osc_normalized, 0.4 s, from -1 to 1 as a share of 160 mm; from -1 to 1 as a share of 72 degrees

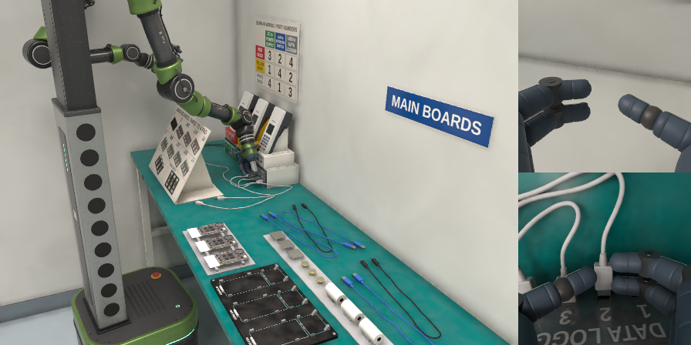R 477 -195 819, 3 8 -100, 6 99 8, 11, tips 0 -15 129, 12 13 130, -12 12 130. L 392 236 1263, 98 4 19, 19 1 -98, 23, tips 0 20 130, 12 -20 130, -12 -19 130. Base. Camera -414 -1726 1557, 49 79 -38, 85 -52 0

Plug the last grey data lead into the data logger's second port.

[0.021, -0.004, -0.001, -0.018, 0.001, -0.001, 1.00, 0.000, 0.007, -0.005, 0.000, -0.007, -0.006, 0.000, -0.007, -0.006, 0.000, -0.002, 0.000, 0.000, 0.000, 0.000, 0.64, 0.000, 0.000, 0.000, 0.000, 0.000, 0.000, 0.000, 0.000, 0.000, 0.000, 0.000, 0.000]
